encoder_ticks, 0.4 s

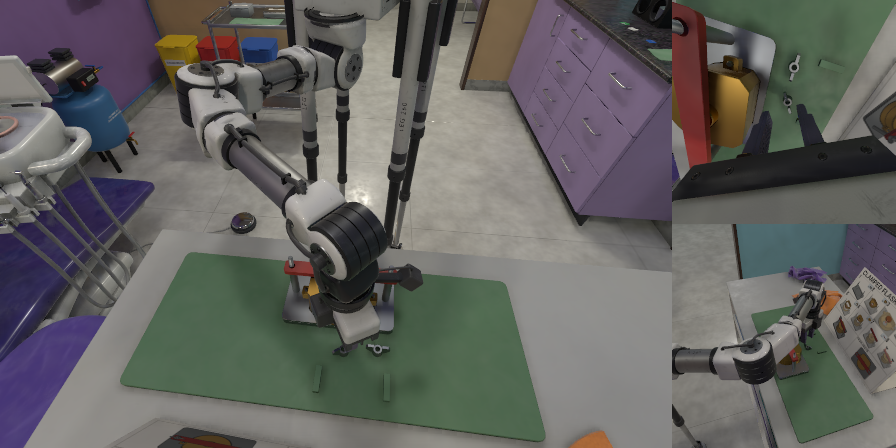R joints 16 100 -94 84 101 -87 110, 762 252 78, -1 -1 -100, 69 72 -1, 36. Torso joints 634. Base. Camera 965 336 565, -61 -29 -74, -41 91 -1
2230,3187,974,2999,3196,1053,3305,36,634,0,0,2048

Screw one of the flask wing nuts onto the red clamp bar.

2224,3173,950,2989,3186,1081,3266,36,632,0,0,2048
